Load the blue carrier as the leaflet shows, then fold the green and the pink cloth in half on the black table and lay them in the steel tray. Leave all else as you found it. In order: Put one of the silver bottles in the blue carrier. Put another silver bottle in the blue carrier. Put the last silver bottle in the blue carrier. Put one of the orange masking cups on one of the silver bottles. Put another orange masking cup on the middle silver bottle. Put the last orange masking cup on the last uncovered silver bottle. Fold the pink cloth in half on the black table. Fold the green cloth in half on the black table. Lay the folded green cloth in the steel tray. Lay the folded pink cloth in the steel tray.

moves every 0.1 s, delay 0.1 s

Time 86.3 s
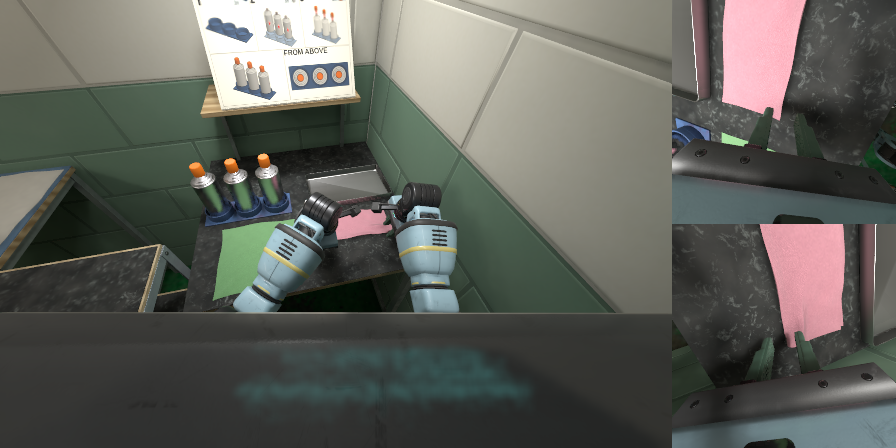C551 R543651363484595528482469594030e550615273 L496650354504595532517531406031e453615273

hold
hold
hold
B501501507
B501503520
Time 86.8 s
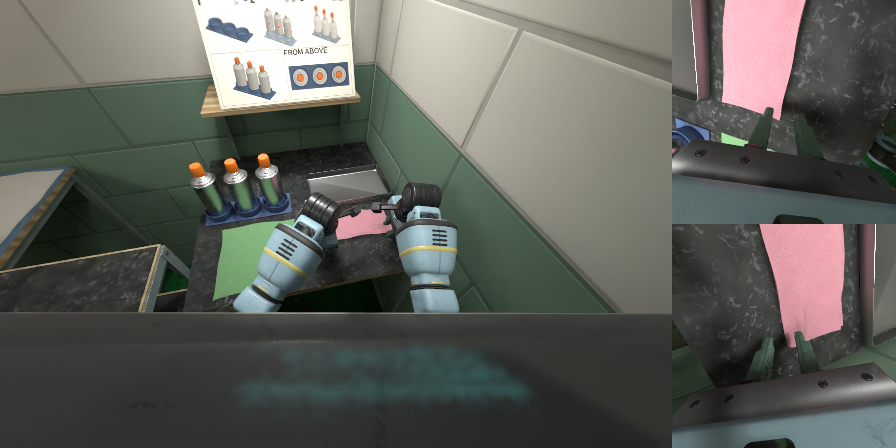C551 R543651363484595528482469594030e550615273 L496650354504595532517531406031e453615274

B501505535
B501507548
B501509559
B501510566
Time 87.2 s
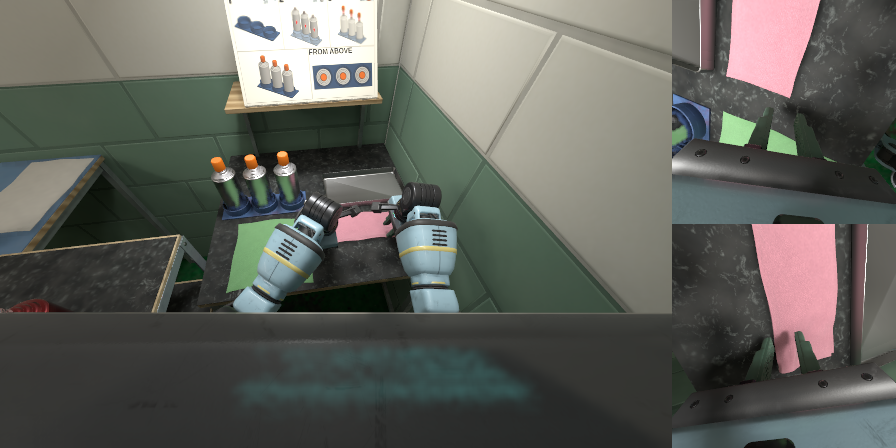C551 R543651363484595528482469594030e550615273 L496650354504595532517531406031e453615273

R500500500 B501510571
B501510572
B501510569
B501509563
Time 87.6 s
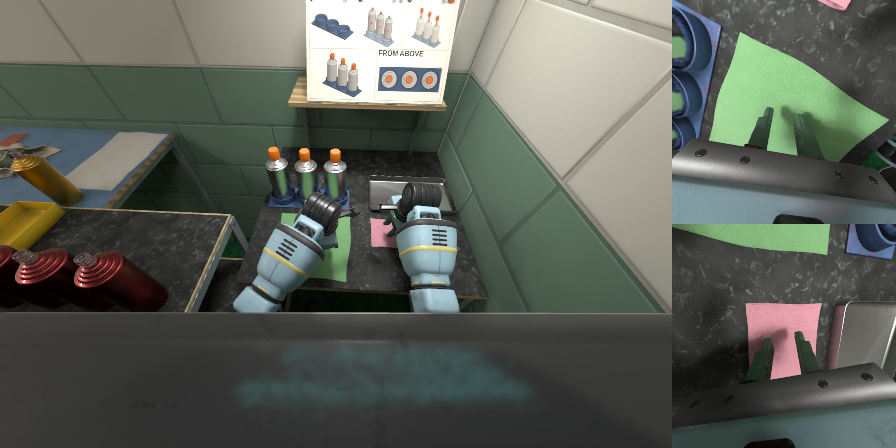C551 R543651363484595528482469594030e550615273 L496650354504595532517531406031e453615273

B501508554
B501506543
B500504529
B500502514
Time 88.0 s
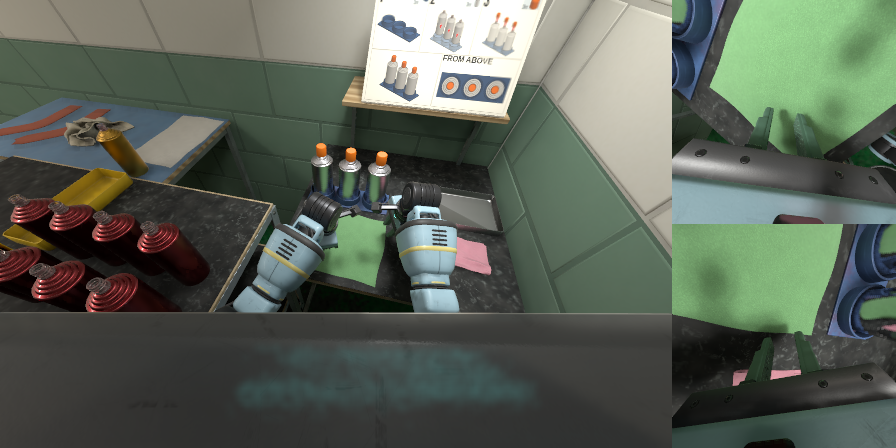C551 R543651363484595528482469594030e550615273 L496650354504595532517531406031e453615274

hold
hold
hold
hold
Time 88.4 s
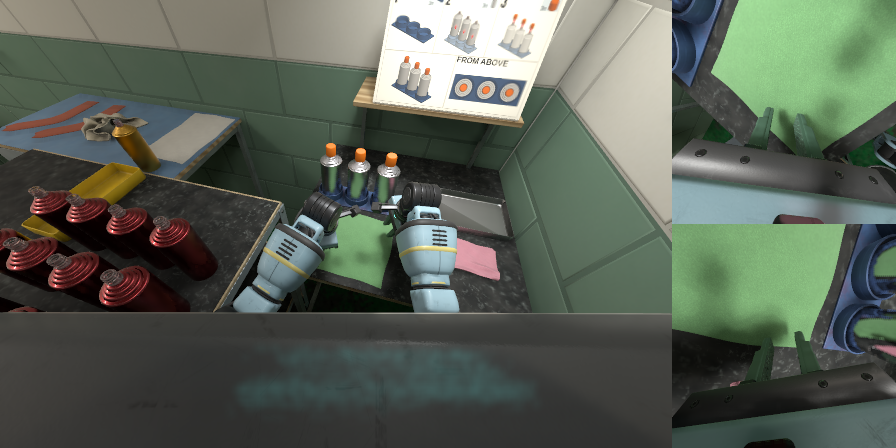C551 R543651363484595528483469594030e550615273 L496650354504595532517531406031e453615274

hold
hold
Re515502501
Re528503502
Re532502503
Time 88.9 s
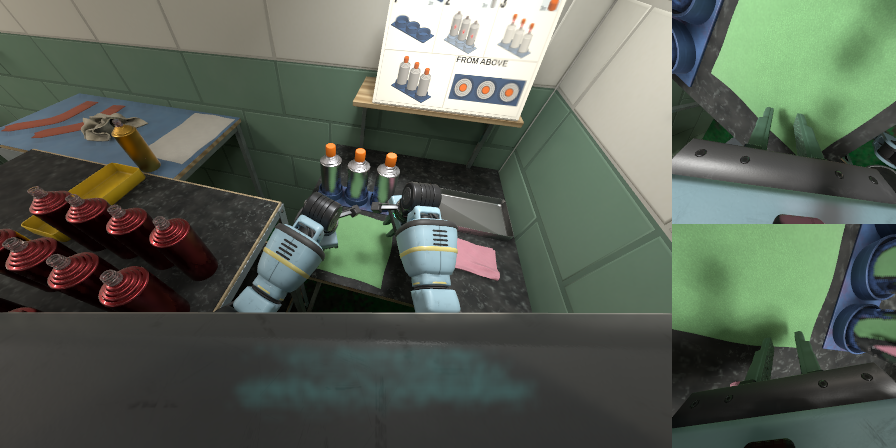C551 R543650363484595528482469593030e553616273 L496650354504595532517531406031e453615274

Re531500504
Re530498504
Re530495505
Re530493506
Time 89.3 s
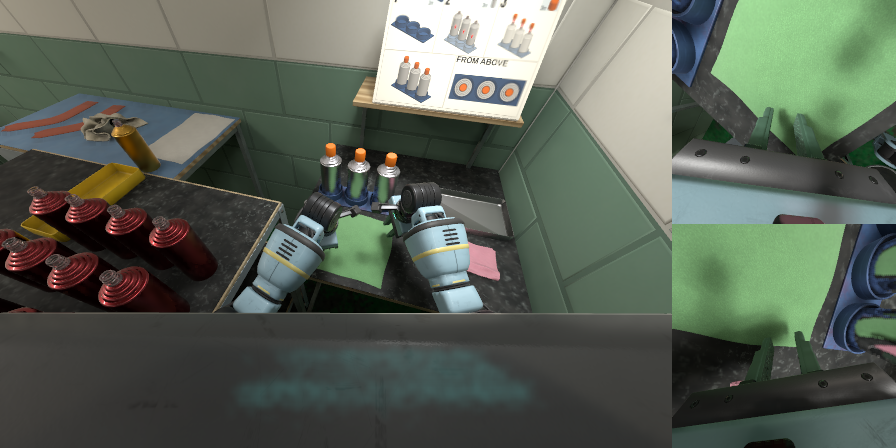C551 R543651363485595528482469594030e566616274 L496650354504595532517531406031e453615273

R500500500e529492507
Re528490507
R500499500500500501514e526488508 L500500500500500500514
R499499500499502501500e516490508 L499500503499503501500
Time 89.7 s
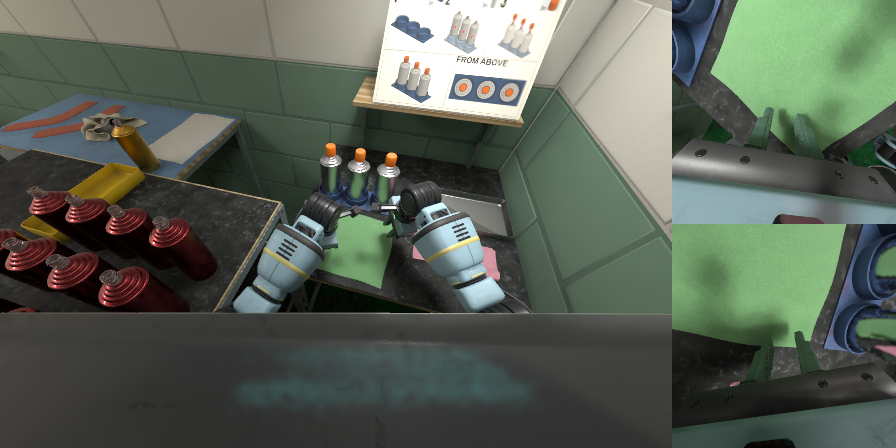C551 R543651363485595528482469594030e579612277 L496650354504595532517531406031e453615273

R496502498495506501500e501495507 L498503506496507503500
R493502496493510501500 L496503510494510505500
R491501494492512500500e490498506 L495502512493512506500
R492501493493512500500e493498504 L495501510494512505500
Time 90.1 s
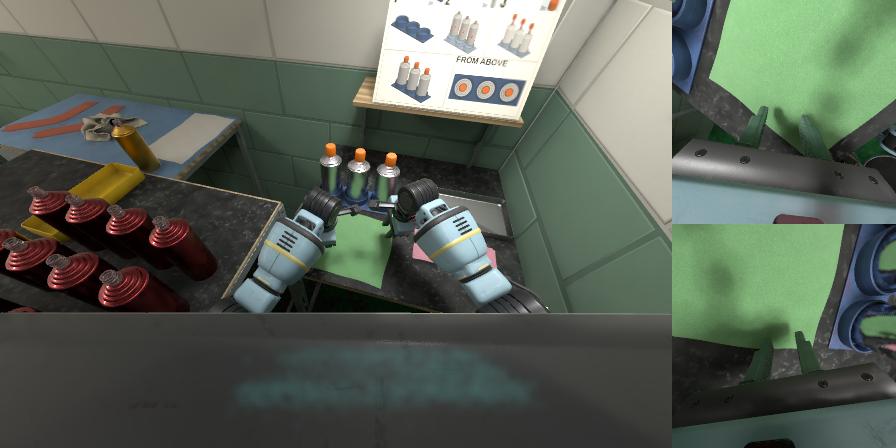C551 R541651362486596524491475596038e581610280 L495651357502596527507527404045e453612278

R495500492496510500500e496500500 L496500507495509503500
R496498492498508500500 L496499505496507501500
R495498491498507500500 L496499504497507500500
R496499490498507500500 L496500504498507499500
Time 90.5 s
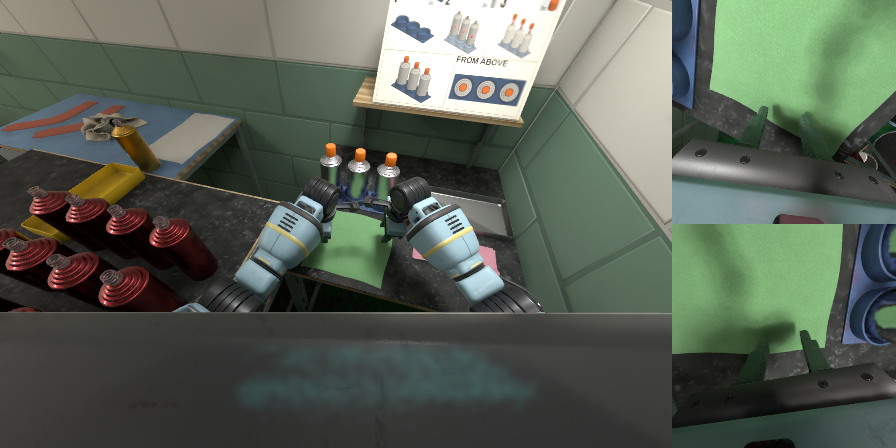C551 R538651359489598519506482598044e579609281 L493651360501598519492519402045e453606285

R496498490499507500500 L496498504498507498500
R496498489499508500500 L496496503498507497500
R495498489499508500500 L496497503498507496500
R495500488497508500500 L495498504497508495500
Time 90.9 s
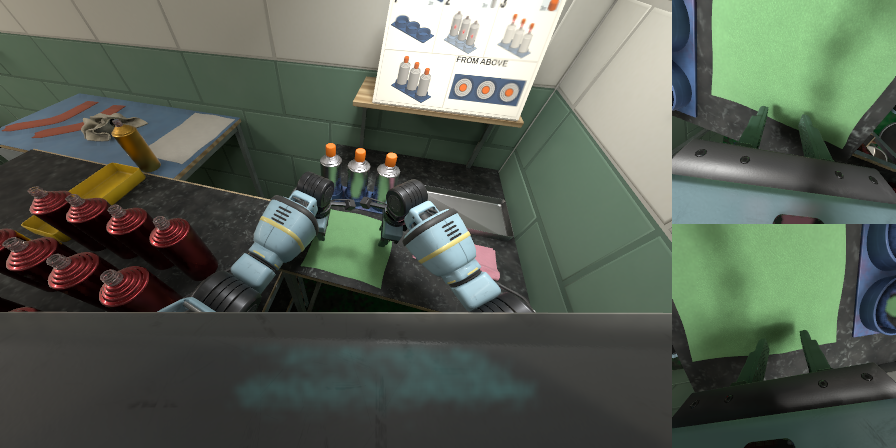C551 R537650355491598518518484597044e577612278 L492651362505599515481516403045e451605287

R495504488496510500500 L494500505495510495500
R496510493494508501500 L496507507493508497500
R500515501493503501500 L500515509492503500500
R502513505495501501500 L502514507494501501500
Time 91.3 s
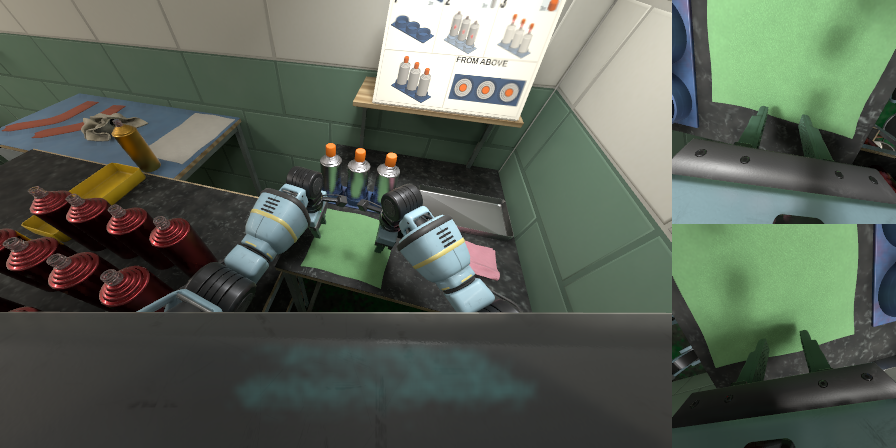C551 R535652350493599513530490595044e574614277 L489652364513599507470510405045e450601291

R501508503498500501500 L501507503498500501500
L500502500
R500501500 L500501499
hold
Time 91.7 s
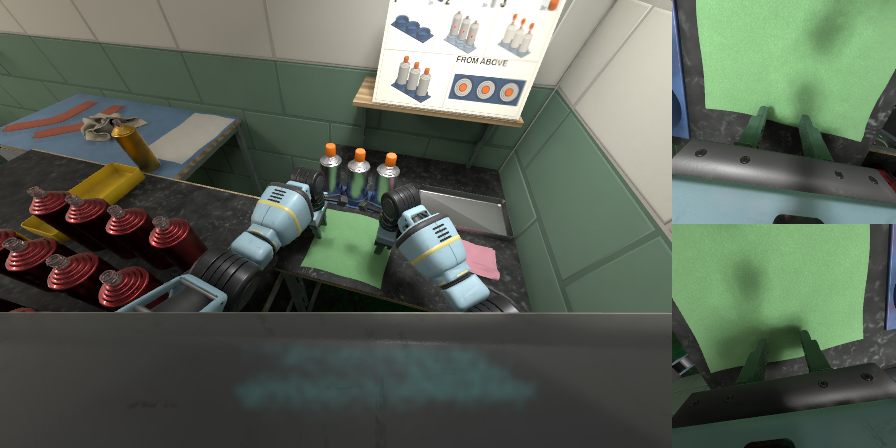C551 R535656351492599508531495595044e573613278 L490655366512599502469505405045e453596294

hold
R500500500
hold
hold
R503502497498501501500 L502503499498501500500
